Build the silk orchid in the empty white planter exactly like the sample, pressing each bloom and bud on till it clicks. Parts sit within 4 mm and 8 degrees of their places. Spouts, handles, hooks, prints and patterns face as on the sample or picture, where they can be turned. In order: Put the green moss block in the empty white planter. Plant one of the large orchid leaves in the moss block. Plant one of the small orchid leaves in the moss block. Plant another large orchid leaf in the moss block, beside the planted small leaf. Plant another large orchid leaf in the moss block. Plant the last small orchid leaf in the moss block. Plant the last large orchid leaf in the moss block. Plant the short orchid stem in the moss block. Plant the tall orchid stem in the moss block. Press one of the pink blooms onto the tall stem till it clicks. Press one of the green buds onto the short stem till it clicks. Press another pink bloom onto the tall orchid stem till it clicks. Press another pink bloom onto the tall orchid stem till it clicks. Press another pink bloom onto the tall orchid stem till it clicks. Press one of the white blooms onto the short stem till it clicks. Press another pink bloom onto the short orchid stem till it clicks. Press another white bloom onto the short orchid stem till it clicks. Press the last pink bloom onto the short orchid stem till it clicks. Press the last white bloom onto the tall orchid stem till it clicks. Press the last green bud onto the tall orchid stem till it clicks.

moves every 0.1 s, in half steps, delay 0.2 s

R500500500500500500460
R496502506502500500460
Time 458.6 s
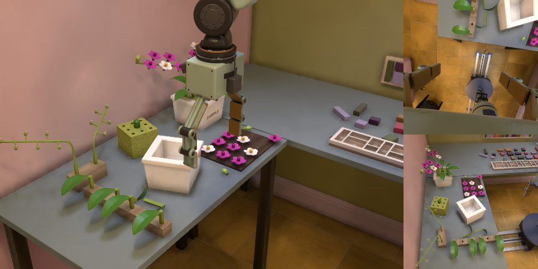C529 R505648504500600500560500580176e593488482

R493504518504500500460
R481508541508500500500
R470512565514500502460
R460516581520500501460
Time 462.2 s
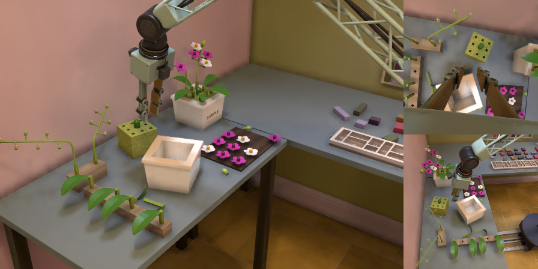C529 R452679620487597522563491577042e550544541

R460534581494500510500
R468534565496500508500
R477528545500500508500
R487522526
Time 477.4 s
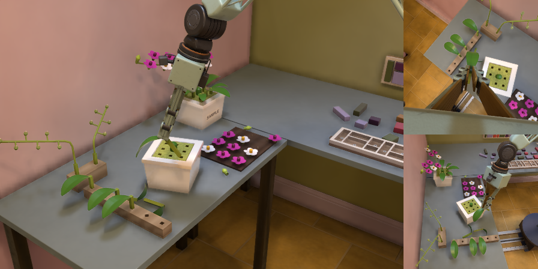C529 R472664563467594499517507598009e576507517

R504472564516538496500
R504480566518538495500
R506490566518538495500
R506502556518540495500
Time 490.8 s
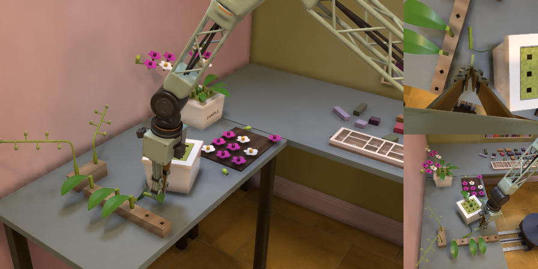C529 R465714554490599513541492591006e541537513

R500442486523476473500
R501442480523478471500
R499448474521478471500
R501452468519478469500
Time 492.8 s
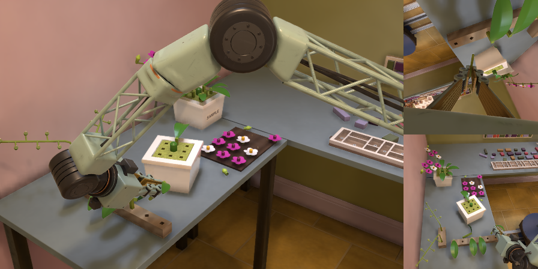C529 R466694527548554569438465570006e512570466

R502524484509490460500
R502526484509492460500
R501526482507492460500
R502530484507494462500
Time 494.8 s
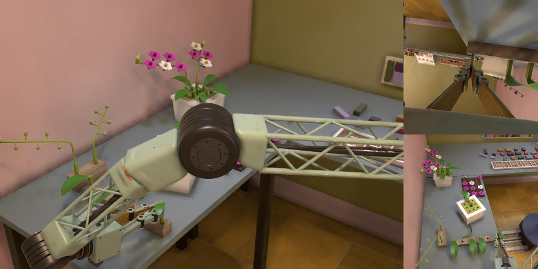C529 R466708520569519570428503570006e500620462

hold
hold
R500508500
R500516500
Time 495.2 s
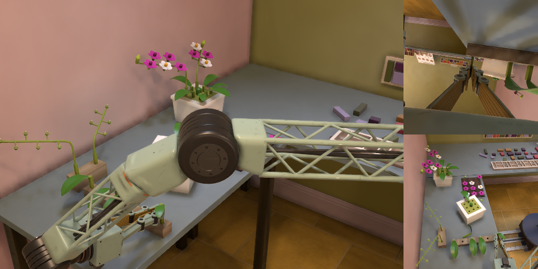C529 R466710520568518571428502569006e500620461

R500526500
R500528500
R500524500
R500514500
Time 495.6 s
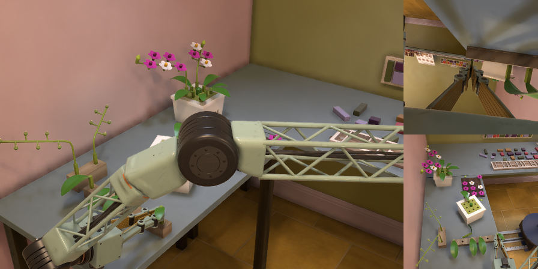C529 R466713520568518571428502569006e500624461

hold
hold
R500504500498500500510
hold
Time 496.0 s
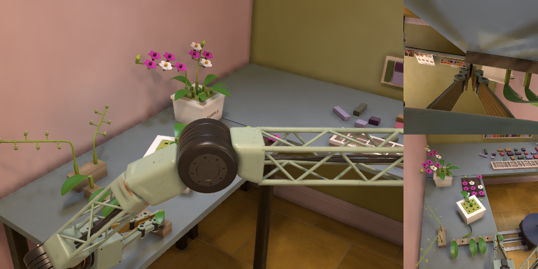C529 R466715520568518571428502569006e500626461

hold
hold
R500500500
hold
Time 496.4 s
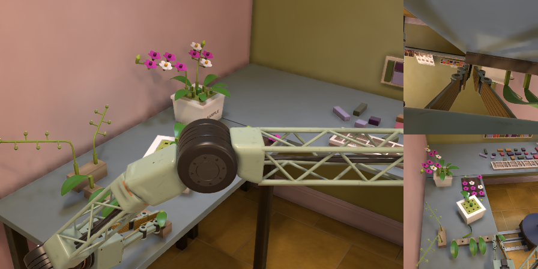C529 R466716520568518571428503569016e500626461

hold
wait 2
R490498490
R477494477500500500510
R459490457492498502500
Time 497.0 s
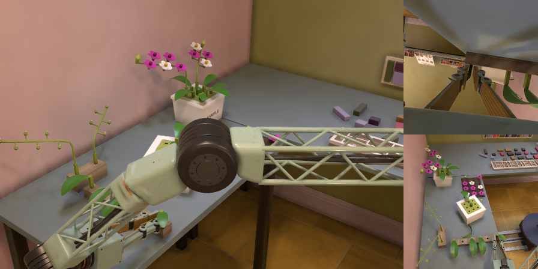C529 R465716519568518571428503569016e500626461

R446484443484496504500
R438474434474494507500
R436472432466492509500
R436460434464490513500
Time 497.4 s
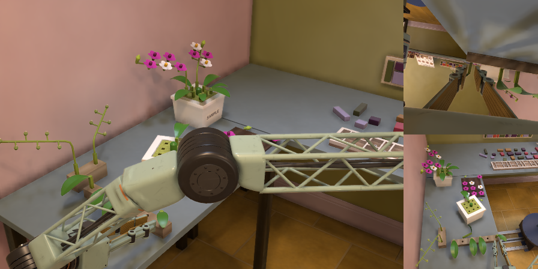C529 R455713508567527569426508567026e500628455

R442452440464488515500
R455440453468486515500
R469434465470484517500
R483432480474486517500
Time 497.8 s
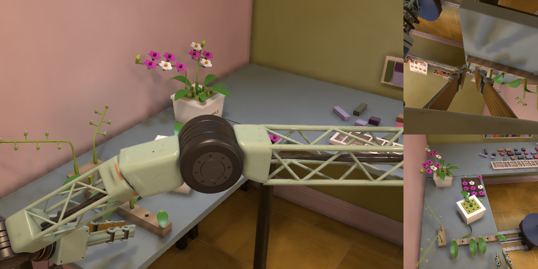C529 R444703496558548566420517558026e502613450

R498432496478486517500
R508436510480488515500
R517436518480488513500
R523446527474488513500
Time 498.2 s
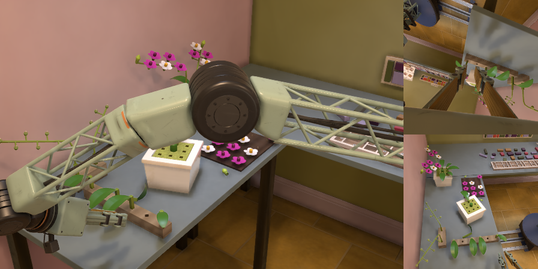C529 R443690495545562564413516547026e508582450

R531456535470486511500
R537470545468486511500
R539486547464484511500
R539502549462484509500
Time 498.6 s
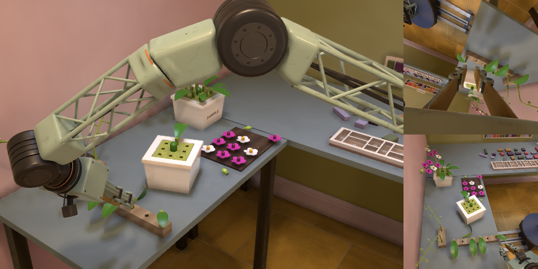C529 R449681501534576556407516534026e520555458

R537510547462482509500
R535520543462482509500
R535522543464482511500
R533524543464482511500
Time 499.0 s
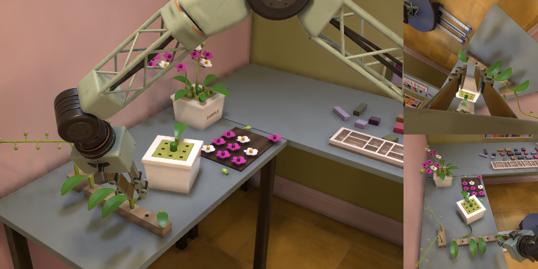C529 R456683511523589539403517517026e532537472

R531530541464480511500
R531534539464480513500
R531536539466480513500
R531538537468482513500
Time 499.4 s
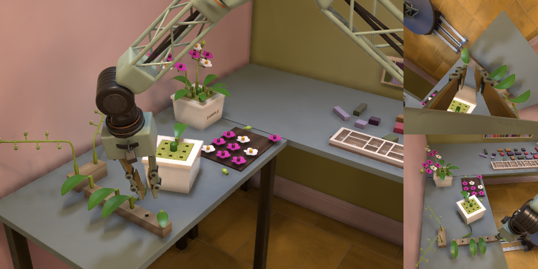C529 R463689519511597519401511500026e540528487

R525542531472482513500
R519534523480488511500
R510524514488494506500
R502512504
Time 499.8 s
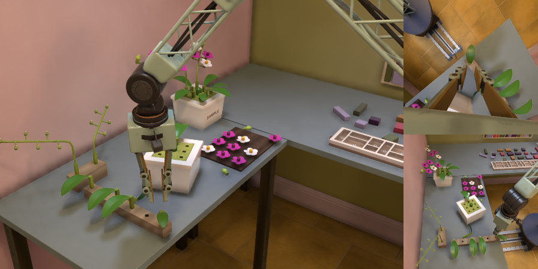C529 R469697526501600502401502487026e545527500

R502506500
R500502498500500500500
hold
R500502500
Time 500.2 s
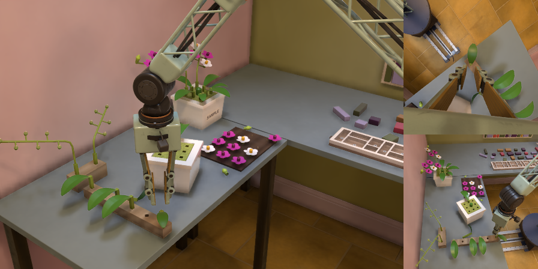C529 R469699526500600500401500486026e545527502

R502512500502500500500
R504524498506500502500
R504538496506500502500
R502544498506500502500
R500540500
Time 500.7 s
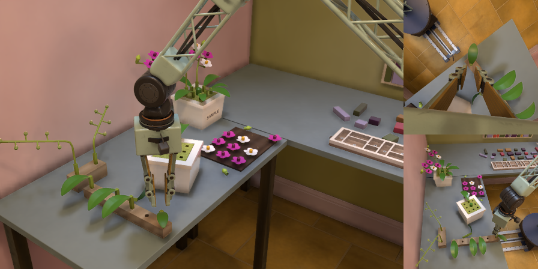C529 R469702526500600502401500486026e543529501

R500526500
R500510500
hold
hold
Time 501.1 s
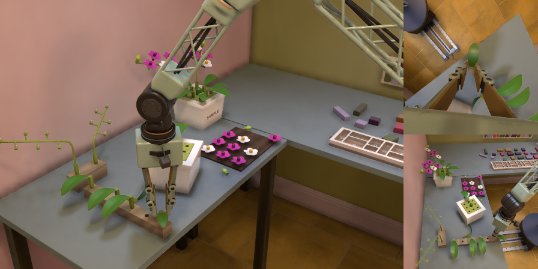C529 R469709526499600504401500486026e541532501

R502500500500500500474
hold
hold
hold
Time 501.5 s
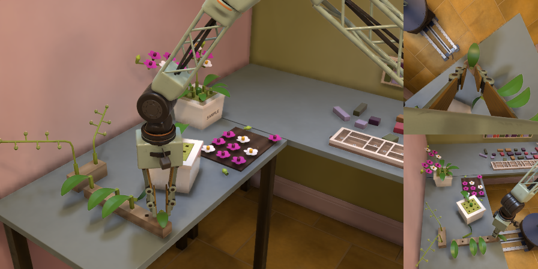C529 R470709526499600504401500486025e541532501

R500500500
hold
hold
hold
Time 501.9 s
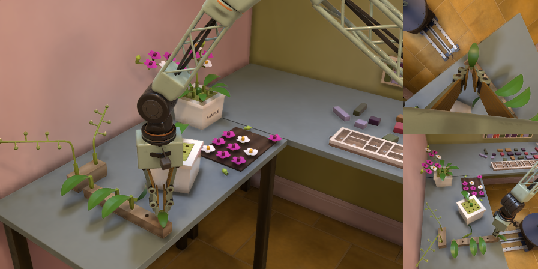C529 R469709526499600504401500486010e540532501

R500486500
R500470500
R500454500
R500450502500498500500
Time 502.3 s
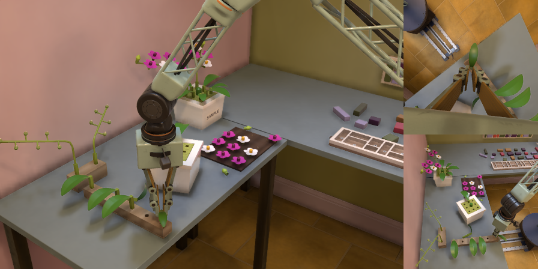C529 R469708526499600504401500486009e542531501

R502454510500496500500
R505462524500494498500
R507462550498492498500
R512454574498490498500
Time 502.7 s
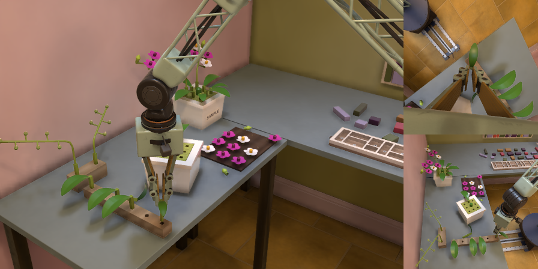C529 R470698527499600504401499484009e547525501

R517446592498488500500
R519442596498488500500
R519444600500488498500
R519446602500488498500
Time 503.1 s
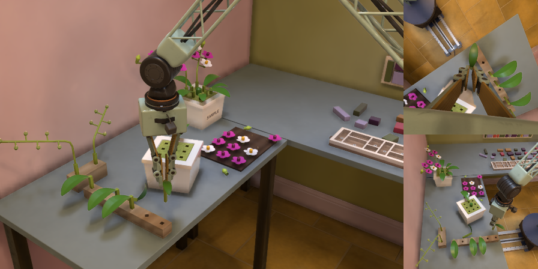C529 R472688543499600502403499476009e554522510

R519450602502486498500
R519452602502484498500
R519468600500478498500
R519488598500474498500
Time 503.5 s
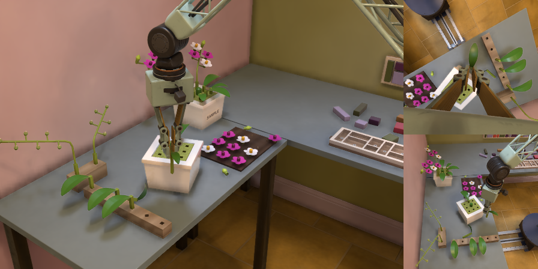C529 R476677563499600501406500467009e560520520

R516512580500476500500
R512524558500482500500
R507528532502488500500
R502522514
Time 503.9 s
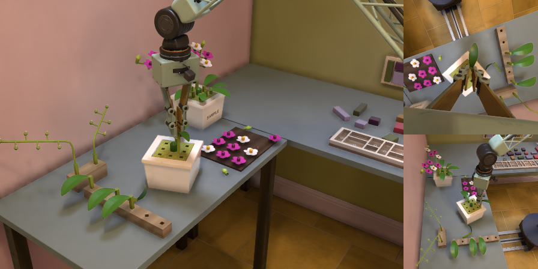C529 R480676581500600499412499452009e561524530

R500512502
hold
hold
R500506498
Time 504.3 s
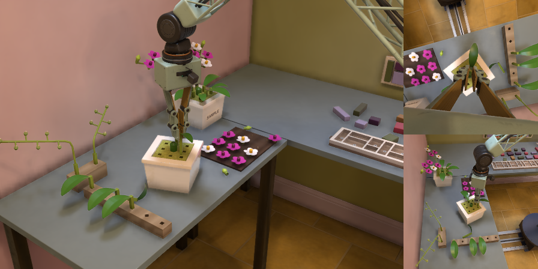C529 R481679584500600500414500449009e561526531

R500514498
R500518498
R500516500
R500512500
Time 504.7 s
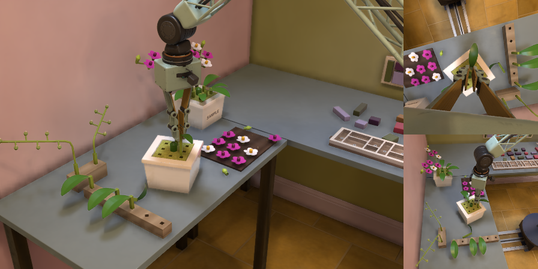C529 R480681584500600500414500449009e560527532

R500510500500502500500
hold
hold
hold
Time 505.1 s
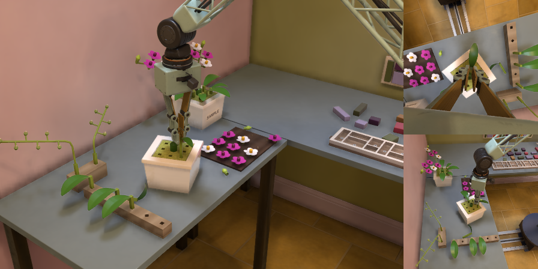C529 R481683584500600500414500449009e559528532

R500512498
R500522498
R500536500
R500544500
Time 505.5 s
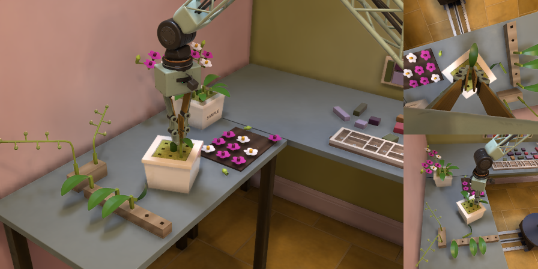C529 R481685584500600500414500449009e559528532

R500546500
R500540500
R500528500
R500518500
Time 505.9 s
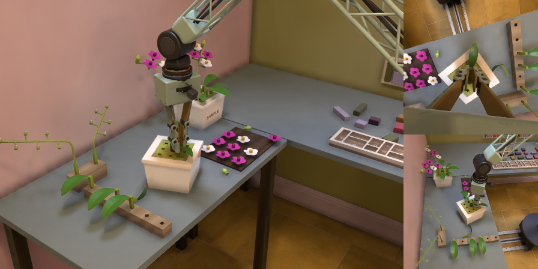C529 R481693584500600500414500449009e556533534

R500510498
hold
hold
R500506500500500500511
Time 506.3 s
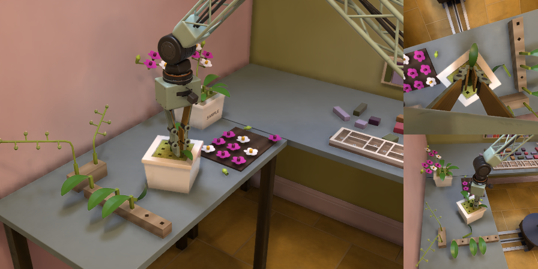C529 R481694584500600500414500449009e555533535

hold
hold
hold
hold
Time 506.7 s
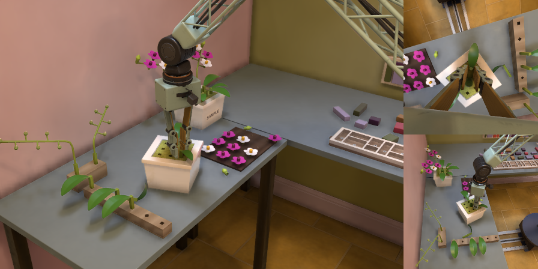C529 R481695584500600500414500449020e555534535

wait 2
R500486500
R500472500500500500503
R500452500
R498444500498502500500
